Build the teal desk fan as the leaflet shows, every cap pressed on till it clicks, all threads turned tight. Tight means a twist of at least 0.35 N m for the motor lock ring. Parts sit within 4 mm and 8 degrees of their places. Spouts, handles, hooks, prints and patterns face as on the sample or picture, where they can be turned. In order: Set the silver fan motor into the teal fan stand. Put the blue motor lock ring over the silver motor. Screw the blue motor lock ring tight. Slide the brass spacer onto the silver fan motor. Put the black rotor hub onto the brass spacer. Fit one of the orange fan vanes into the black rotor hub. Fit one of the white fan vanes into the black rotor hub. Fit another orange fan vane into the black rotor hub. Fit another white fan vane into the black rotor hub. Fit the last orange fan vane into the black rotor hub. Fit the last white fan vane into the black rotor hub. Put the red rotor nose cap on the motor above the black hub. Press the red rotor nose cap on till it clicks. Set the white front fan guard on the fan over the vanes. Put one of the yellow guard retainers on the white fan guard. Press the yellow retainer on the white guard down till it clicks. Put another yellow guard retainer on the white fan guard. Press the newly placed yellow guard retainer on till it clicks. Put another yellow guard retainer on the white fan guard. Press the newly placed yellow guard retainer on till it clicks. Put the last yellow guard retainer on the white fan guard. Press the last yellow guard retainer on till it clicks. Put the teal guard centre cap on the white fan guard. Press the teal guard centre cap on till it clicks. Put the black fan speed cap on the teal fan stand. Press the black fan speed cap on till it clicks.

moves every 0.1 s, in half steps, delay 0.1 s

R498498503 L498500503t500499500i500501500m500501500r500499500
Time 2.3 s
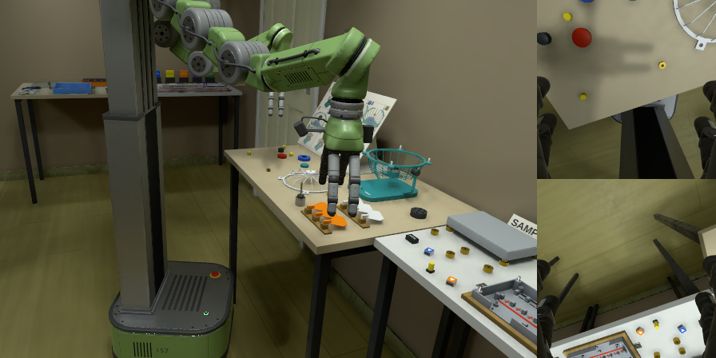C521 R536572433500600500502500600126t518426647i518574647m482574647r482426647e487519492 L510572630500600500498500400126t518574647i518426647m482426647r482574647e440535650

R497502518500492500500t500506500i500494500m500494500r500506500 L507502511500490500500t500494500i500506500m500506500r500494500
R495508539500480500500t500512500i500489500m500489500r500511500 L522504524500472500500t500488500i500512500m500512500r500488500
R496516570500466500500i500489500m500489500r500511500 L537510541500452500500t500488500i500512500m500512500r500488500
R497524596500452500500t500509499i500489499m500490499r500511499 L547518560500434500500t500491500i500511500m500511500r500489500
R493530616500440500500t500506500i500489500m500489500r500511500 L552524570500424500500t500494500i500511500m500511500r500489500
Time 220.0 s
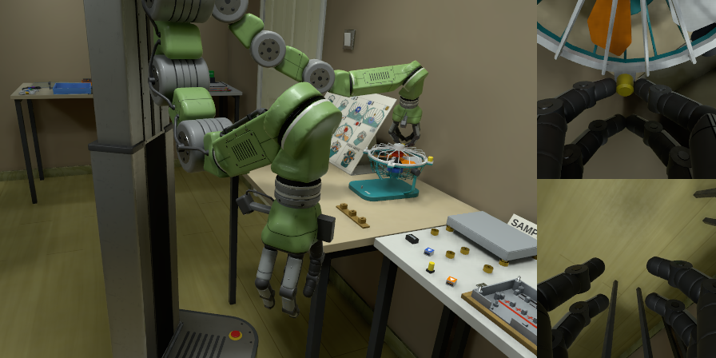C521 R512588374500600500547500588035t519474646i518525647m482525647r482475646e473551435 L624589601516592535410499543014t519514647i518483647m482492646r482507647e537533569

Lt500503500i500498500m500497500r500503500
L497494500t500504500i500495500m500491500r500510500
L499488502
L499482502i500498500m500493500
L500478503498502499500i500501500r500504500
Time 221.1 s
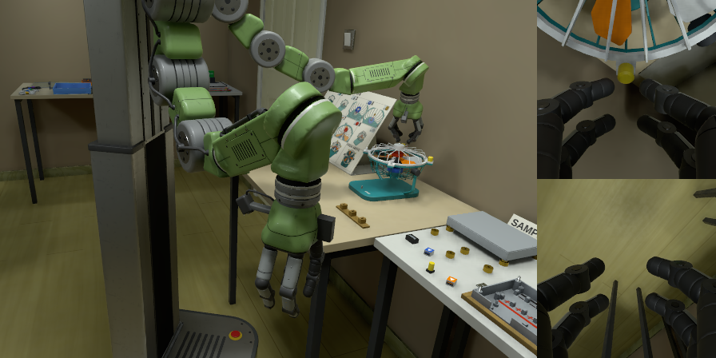C521 R512588374500600500547500588035t519474646i518525647m482525647r482475646e473551435 L625585601517592535410500544020t519518646i518482647m482483646r482518646e537532570

L499502502t500496500i500505500
Lt500495500i500505500m500504500r500495500
Li500505500m500504500r500495500
L497502500t500496500i500505500m500504500
L497508500t500495500i500505500m500504500r500495500
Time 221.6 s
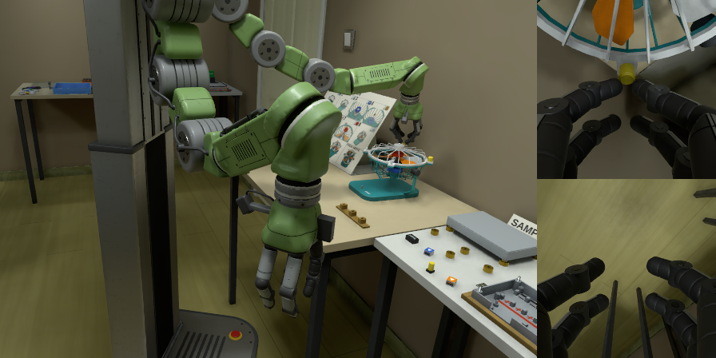C521 R512588374500600500547500588035t519474646i518525647m482525647r482475646e473551435 L625586601517592535410500543005t519511646i518490647m482489646r482510647e537533570

L497514500i500505500m500504500r500495500
L497518500t499500500i500501500m500504500r500495500
L497522500t500501500m500504500
L496528502499500502500t500494497i500509496m500507497r500493496
L496532502t500492497i500510496m500508496r500492495
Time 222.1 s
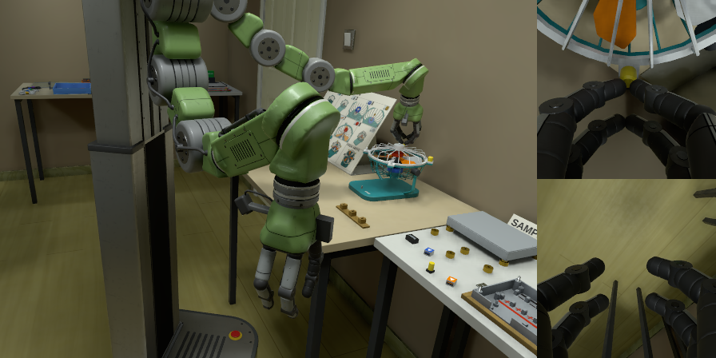C521 R511588374501600500547499588035t519474646i518525647m482525647r482475646e473551435 L625587601518592535410501543002t518510646i518492646m482493647r482506647e538532570

Lr500492496
hold
Lt501493498
hold
L493528502m500506497r500493497
L493518502t501497499i500504498m500502498r500498498
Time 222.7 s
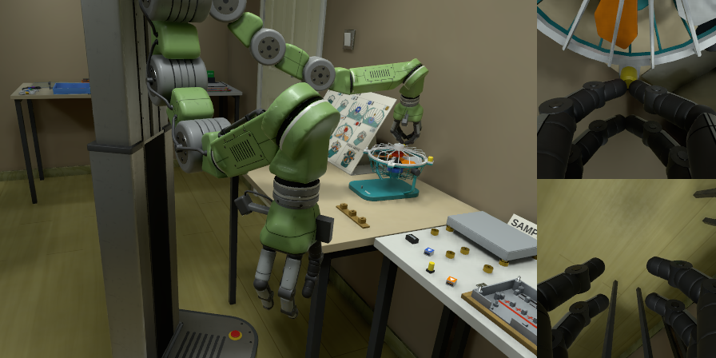C521 R511588374501600500547499588035t519474646i518525647m482525647r482475646e473551435 L625587601518592535410501543001t518509646i518492646m482493646r482505646e538532570

L493504502t501505500i500495500m500493500r500507500
L493490502t501510501i500489501m500488501r500514501
L494476501t500511501i500488500m500488501
L496462502t500508501i500489501r500510501
L494462501t500503500i500496500
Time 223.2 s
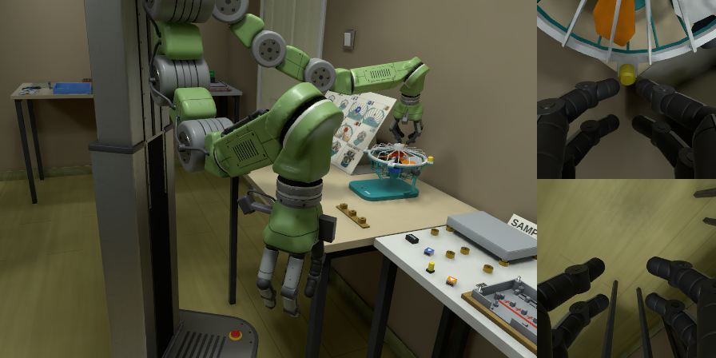C521 R512588374500600500547500588035t519474646i518525647m482525647r482475646e473551435 L625584601516592535410500543021t519519647i518482646m482483646r482517647e538532570

L496474499r500502500
L497492500
hold
hold
hold
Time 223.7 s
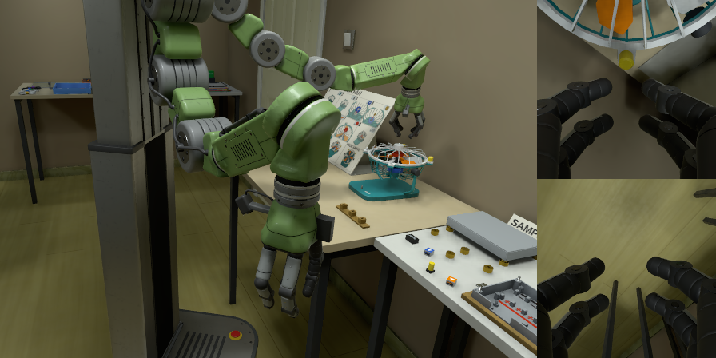C521 R512588374500600500547500588035t519474646i518525647m482525647r482475646e473551435 L625580601517592535410500543025t519520647i518480647m482480646r482520647e538531570

hold
L481474495498506499500
L461454495497514500500
L427454509496524502500
L398468527496530505500
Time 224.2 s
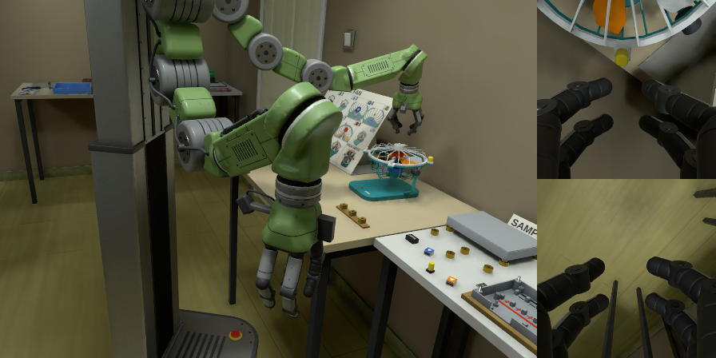C521 R512588374500600500547500588035t519474646i518525647m482525647r482475646e473551435 L620574600519593533413501549025t519520647i518480647m482480646r482520647e532537570

L381488542496534505500
L377504551494538505500
Re501502498 L378520557495538506500e404538522
L381526559495538506500
L382532558497540508500
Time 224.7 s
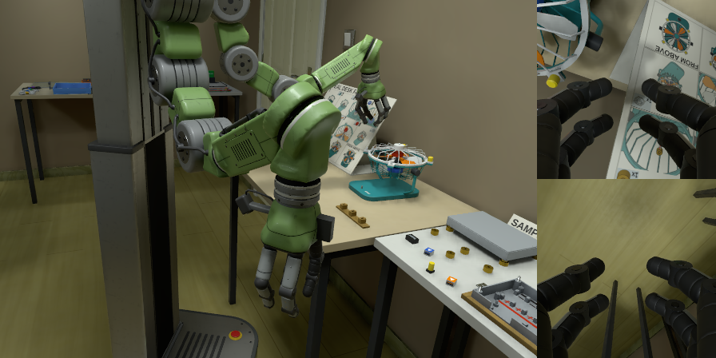C521 R511587374501600500547499588035t519474646i518525647m482525647r482475646e473551435 L590574612525594522433501574025t519520647i518480647m482480646r482520647e507549575

L382534558497542508500
L383536559497542508500
L385538560495544509500
L385540560497544510500
L386540559498544509500
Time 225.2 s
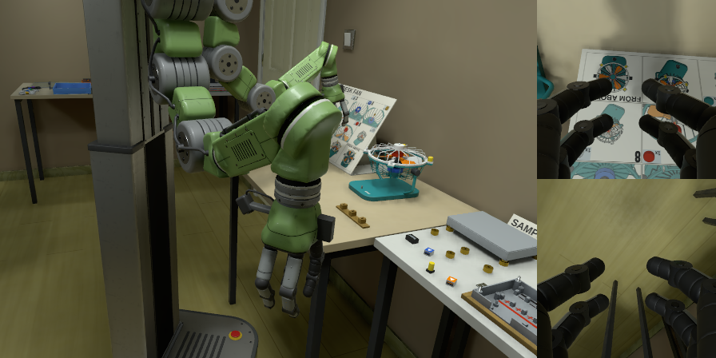C521 R511588374500600500547500588035t519474646i518525647m482525647r482475646e473551435 L561583626525596509466501594025t519520647i518480647m482480646r482520647e488554577

L388542557498546509500
L388542557500548510500
L389540555501550508500
L387540554501550508500
L386542553503550510500
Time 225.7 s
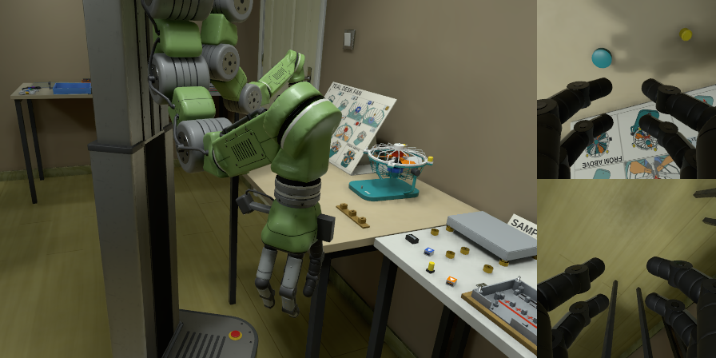C521 R512588374500600500547500588035t519474646i518525647m482525647r482475646e473551435 L532594640520598498508501600025t519520647i518480647m482480646r482520647e480553579

L387542551504552511500
L386542549505554509500
L385542547505554509500
L388540540507552511500
L394536532507550511500
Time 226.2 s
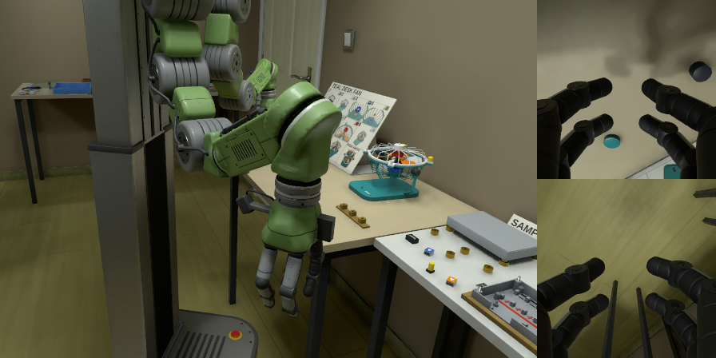C521 R512588374500600500547500588035t519474646i518525647m482525647r482475646e473551435 L502605653511599493552500586025t519520647i518480647m482480646r482520647e475552583

L416530521507542508500
L437522512504530505500
L466512504502516504500
hold
hold
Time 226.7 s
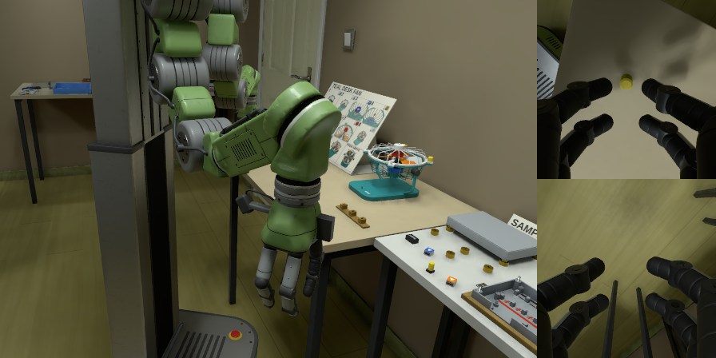C521 R511587374500600500547500588035t519474646i518525647m482525647r482475646e473551435 L485611656505600494573501568025t519520647i518480647m482480646r482520647e472552584

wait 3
L500500500
hold
L500500500
L500500500
hold
L501504498r500499500
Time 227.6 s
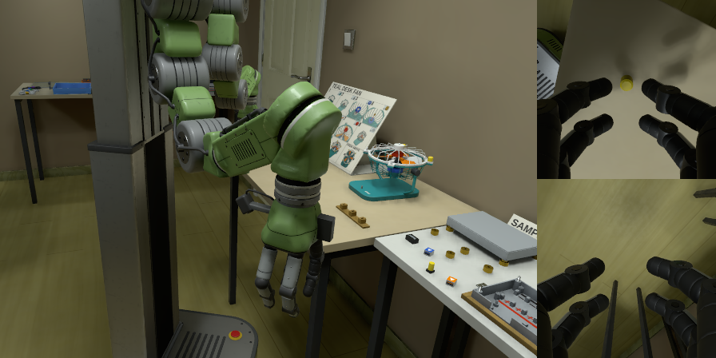C521 R512588374500600500547500588035t519474646i518525647m482525647r482475646e473552435 L486611656504600494573501569025t519520647i518480647m482480646r482520647e473552584

L509520489501500498500t500496499i500506498m500505499r500494498
L516540482t500499500i500502500m500501500r500499500
L513550483t500496498i500506498m500506498r500494498
L509546489t500501501i500498501m500499501r500502501
L504528495
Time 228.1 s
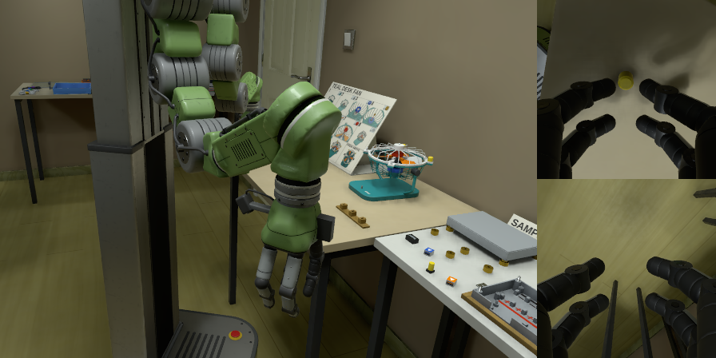C521 R512588374500600500547500588035t519474646i518525647m482525647r482475646e473552435 L489619653505600495573500569017t519517646i518484645m482484645r482516646e473555581

Lt500502501i500497501
L499500502
Lm500499500
Lt500497500i500502500m500503500r500497500
L497500500t500495500i500505500m500506500r500495500
L497502500t500495500r500494500
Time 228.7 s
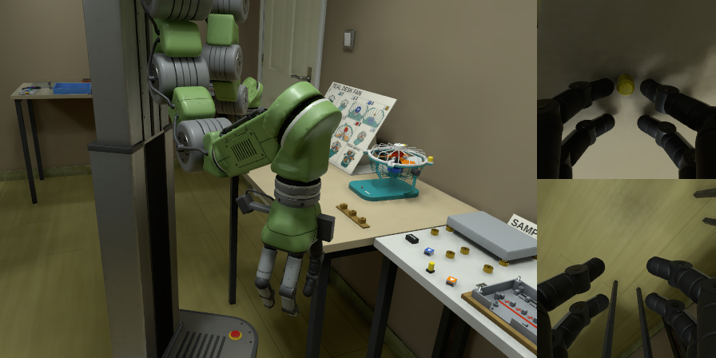C521 R511588374500600500547500588035t519474646i518525647m482525647r482475646e473552435 L489622653505600495573500569020t519518647i518482646m482483647r482518647e473556581

Lt500495500i500505500m500506500r500494500
Lt500495500i500505500m500506500r500494500
Lt500500499i500499500m500506500r500494500
Lm500506500r500494500
L498496499t500501499i500500499m500505499r500494499
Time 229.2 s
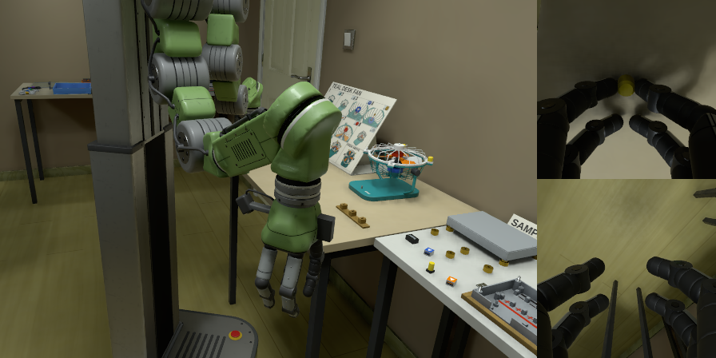C521 R511588374500600500547500588035t519474646i518525647m482525647r482475646e473552435 L489622653505600495573500569014t519514647i518484647m482492647r482509647e473556581

L500488500500502500500t500493498i500510497m500507497r500494497
L514476501500504500500t500487496i500517494m500513493r500487493
L535466497500508500500t500484494i500522490m500518489r500482489
L566460483500514500500r500483490
L593454468500518500500
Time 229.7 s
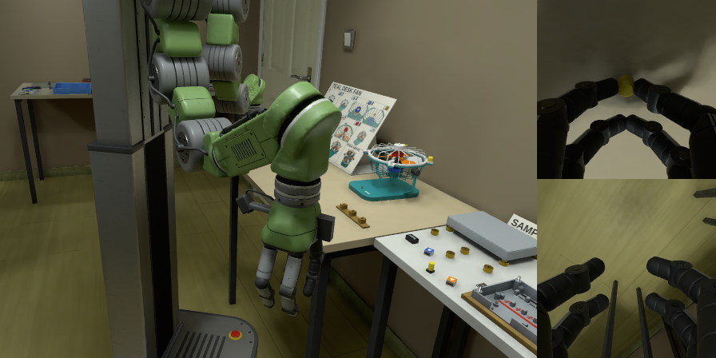C521 R511587374500600500547500588035t519474646i518525647m482525647r482475646e473552435 L494616652504600495576500565010t519512646i518486646m482495646r482505645e474554580

L608452452500520500500m500517491
L609454440498522499500i500521491
L605456432498524499500
L600456426498524499500
L598458419498524499500
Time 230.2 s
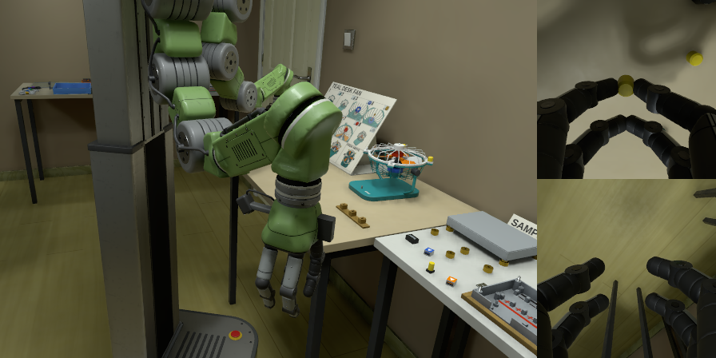C521 R512588374500600500547500588035t519474646i518525647m482525647r482475646e473552435 L522605638503600495587500549010t519512646i518486646m482495645r482505645e480551577

L598458416498524499500
L595460414497524498500
L591460411497524498500
L588460409498526499500
L588462406498526499500
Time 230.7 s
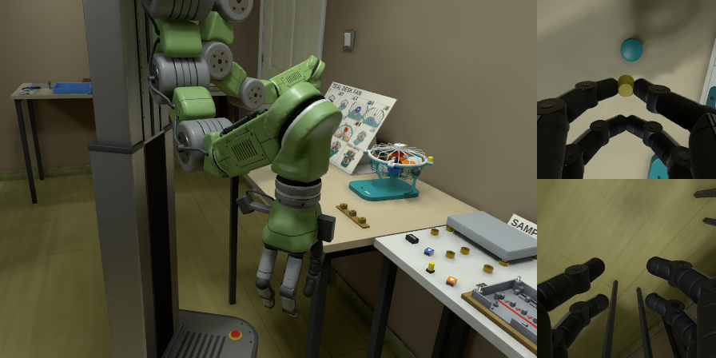C521 R512588374500600500547500588035t519474646i518525647m482525647r482475646e473552435 L547594616502600494596500529010t519512646i518486646m482495645r482505645e487548574

L585464404498526499500
L583462402498526499500
L582464401498526499500
L581466398498526499500
L580468397498526499500
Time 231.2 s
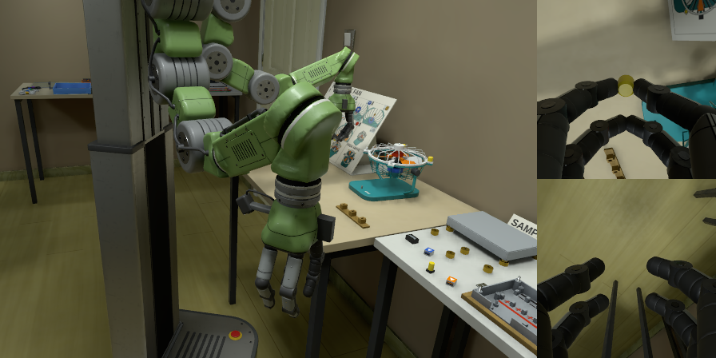C521 R512588374500600500547500588035t519474646i518525647m482525647r482475646e473552435 L569585591500600494600501506010t519512646i518486646m482495645r482505645e500542570

L578470396498528499500
L576474395497528498500
L575476394497528498500
Re501502498 L572484394498526499500e567466463
L567492397500526497500
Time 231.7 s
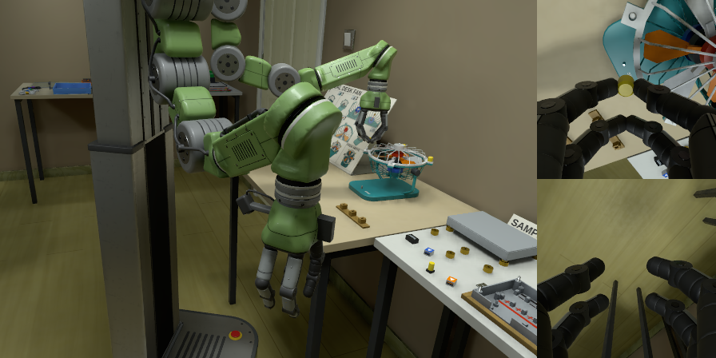C521 R512588374500600500547500588035t519474646i518525647m482525647r482475646e473552435 L591578560498600494598501479010t519512646i518486646m482495645r482505645e518534562

L550508420500522497500
L533518445498516499500
L514516473498508499500
hold
L498500503
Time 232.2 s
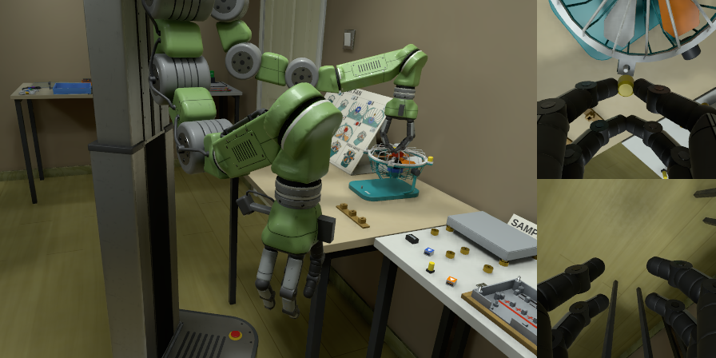C521 R512588374500600500547500588035t519474646i518525647m482525647r482475646e473552435 L599581547497600494594501467010t519512646i518486646m482495645r482505645e525532557

L499500504498500499500
hold
hold
L498512503
L498526506502500501500
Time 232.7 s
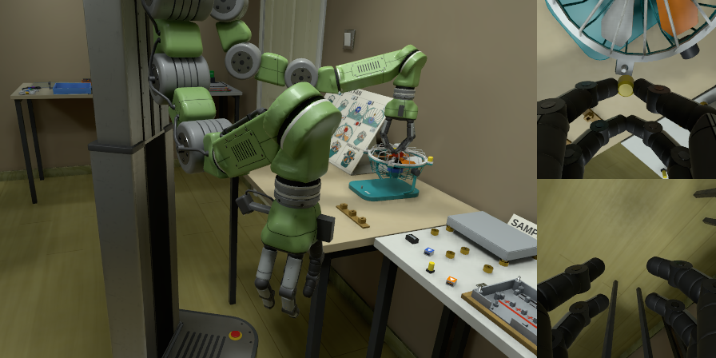C521 R512588374500600500547500588035t519474646i518525647m482525647r482475646e473552435 L599582547498600493594500467010t519512646i518486646m482495645r482505645e525533557

L496532505
L498526503
L497518500
L497512498
L497506498
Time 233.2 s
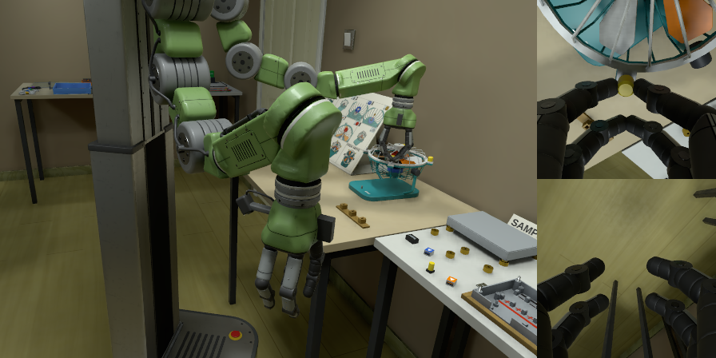C521 R512588374500600500547500588035t519474646i518525647m482525647r482475646e473552435 L599588547497600494594501467010t519512646i518486646m482495645r482505645e524535557

L497506500
L500506503
L500506503
L499504502
hold
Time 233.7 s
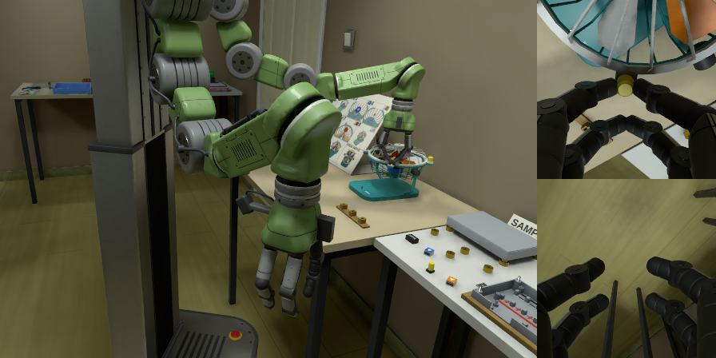C521 R512588374500600500547500588035t519474646i518525647m482525647r482475646e473552435 L599590547497600494595501467010t519511646i518486647m482495645r482505645e524536557

hold
L499500502t500490496i500516494m500513494r500488494
Lt500496498i500506498m500504498r500496498
Lt500501500i500499500m500499500r500501500
Lt500501500i500499500m500499500r500501500
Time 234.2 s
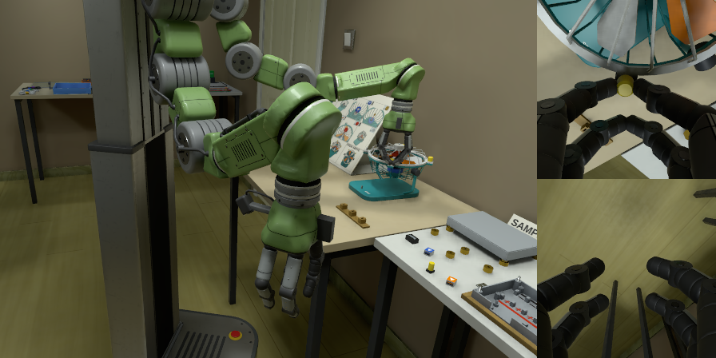C521 R511588374500600500547500588035t519474646i518525647m482525647r482475646e473552435 L599590547497600494594501467011t519512646i518485647m482494646r482506645e524536557

Lt500502500i500499500m500498500r500501500
Lt500503500i500498500m500498500r500502500
L499496502t500506500i500495500m500493500r500507500
L498490503t500504500i500495499m500491500r500509500
L496482502501500498500i500498500m500491501r500508501
L496478502500500497500i500501500r500505501
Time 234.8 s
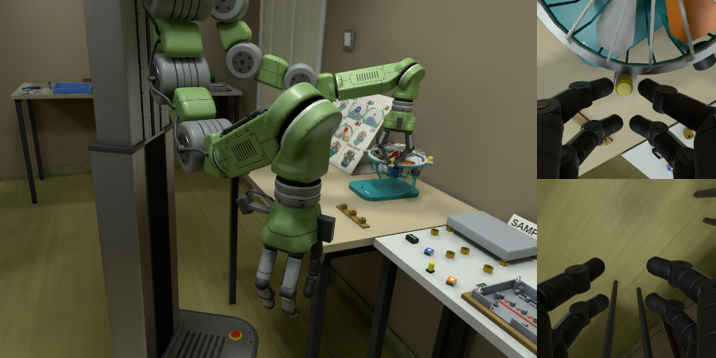C521 R512588374500600500547500588035t519474646i518525647m482525647r482475646e473552435 L599588547497600494594501467023t519518646i518479647m482485646r482515646e524536557

L496484502i500503500r500503501
hold
hold
hold
Lt500496500i500505500m500505500r500495500
L496502502
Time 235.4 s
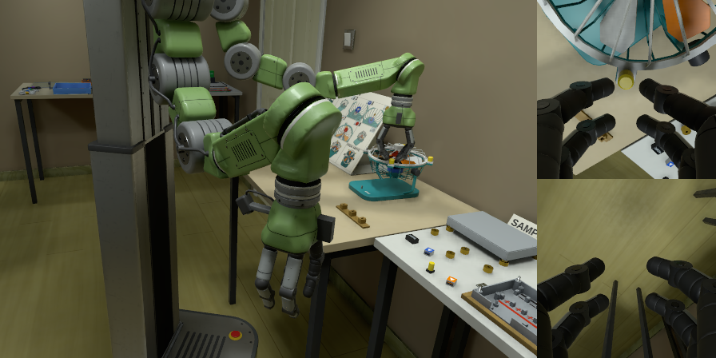C521 R512588374500600500547500588035t519474646i518525647m482525647r482475646e473552435 L599587547498600494594500467019t519517646i518482647m482483647r482517647e524535557

Lt500496500i500505500m500505500r500495500
Lt500496500i500505500m500505500r500495500
L499500502t500496500i500505500m500505500r500495500
L499502502t500496500i500505500m500505500r500495500
L499508502t500496500i500505500m500505500r500494500
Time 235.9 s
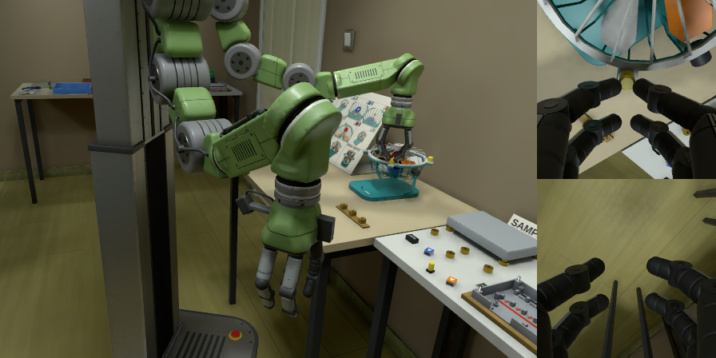C521 R511588374500600500547500588035t519474646i518525647m482525647r482475646e473552435 L599587547498600494594500467006t519511646i518489647m482490647r482510647e523536557

L499512502t500496500i500505500m500505500r500495500
L499518502t499500500i500501499m500502499r500498499
L499524502t500495498i500510496m500509496r500492496
L499528502t500496498
L498530503
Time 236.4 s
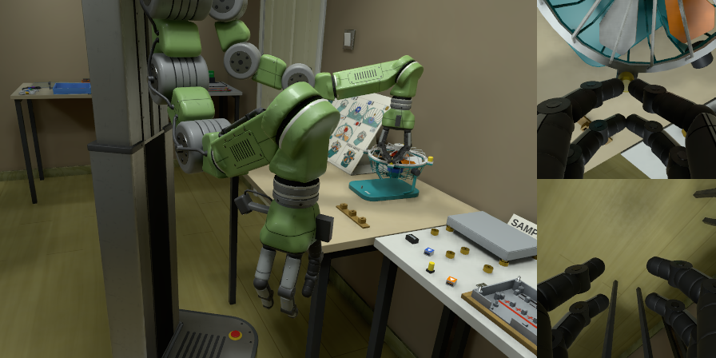C521 R511588374501600500547499588035t519474646i518525647m482525647r482475646e473552435 L599589547499600495595499467002t518508646i518490646m482494646r482506646e524536557

L498530503
L498530503
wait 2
L498516503t500498499i500506498m500504498r500496498
L498504503t500501500i500501500m500501500r500499500
L498490503i500499500m500499500r500501500
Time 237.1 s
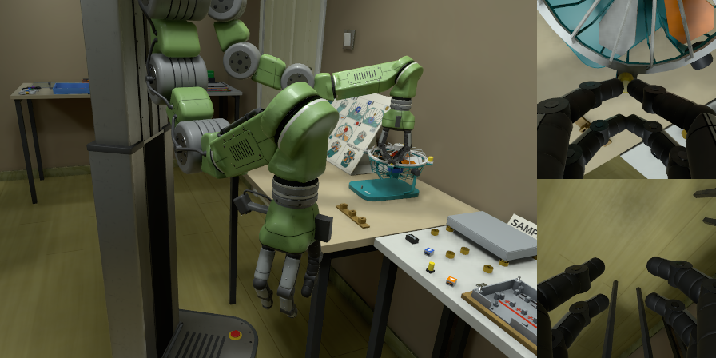C521 R511588374501600500547499588035t519474646i518525647m482525647r482475646e473552435 L599589547499600495595499467003t518508645i518490646m482494646r482506646e524536557

L498474503t500502500i500498500m500498500r500502500
L496464502t500503500i500498500m500498500r500502500
L494462501t500507501i500493501m500491500r500508500
L494476501t500510501i500491501m500488500r500512500
Lt500508501i500493500
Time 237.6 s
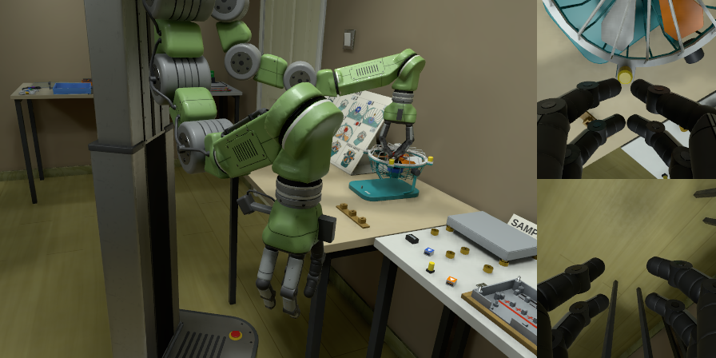C521 R511588374500600500547500588035t519474646i518525647m482525647r482475646e473552435 L599582547498600494594500467012t518513646i518485646m482489647r482511647e524533557

Li500497500
L500500503i500499500
hold
hold
L496498502
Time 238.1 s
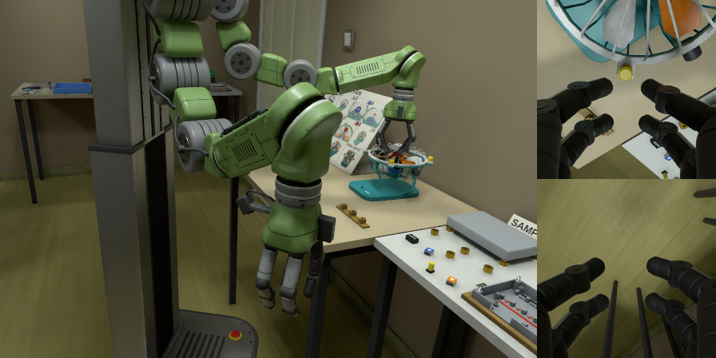C521 R512588374500600500547500588035t519474646i518525647m482525647r482475646e473552435 L599582547498600494594500467024t518520647i518480647m482480647r482520647e524533557

L495498504
hold
hold
hold
L488488519500492500500
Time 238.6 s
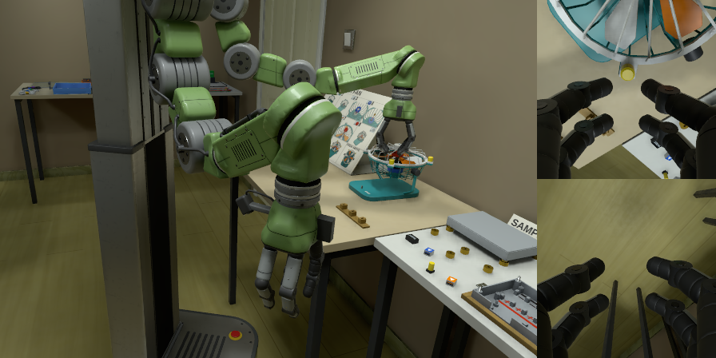C521 R512588374500600500547500588035t519474646i518525647m482525647r482475646e473552435 L598582548498600494594500467024t518520647i518480647m482480647r482520647e524533557

L474478540500480500500
L453482570500468500500
L437496595500458500500
L427508610500452500500
L425514614499450502500
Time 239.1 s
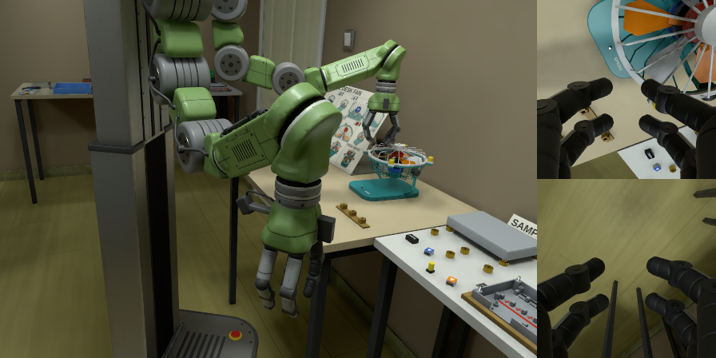C521 R511588374500600500547499588035t519474646i518525647m482525647r482475646e473552435 L586579566501600494600499496024t518520647i518480647m482480647r482520647e512538564

L425520614499448502500
L426524615500448503500
L426528615500448503500
L426530615502446501500
L427532613502446501500
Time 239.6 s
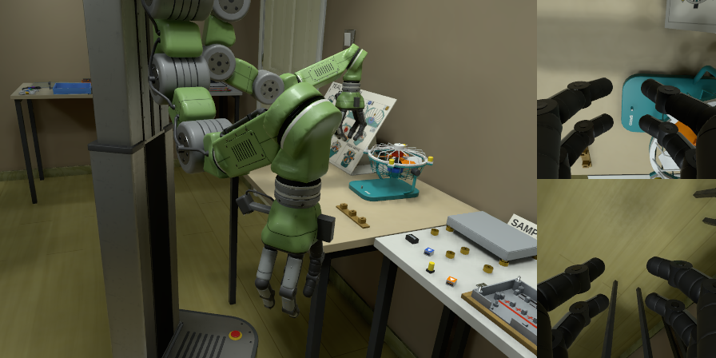C521 R512588374500600500547500588035t519474646i518525647m482525647r482475646e473552435 L566586598504600494589499546024t518520647i518480647m482480647r482520647e497545572

L427534613502446501500
L429536615502446501500
L430538613502446501500
L433540613500446500500
L432542614502446501500
